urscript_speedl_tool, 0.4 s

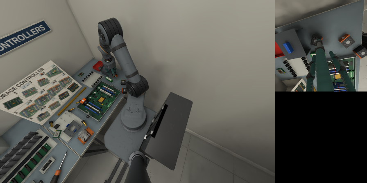R -244 683 603, -7 99 12, 100 7 -2, 67. Base. Camera 752, 0 86 51, 100 0 0

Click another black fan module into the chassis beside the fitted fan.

speedl(in_tool([0.026, 0.029, 0.047, 0.01, 0.02, -0.01]), a=5)
rq_move(122)
set_base([0.000, 0.000, 0.000])
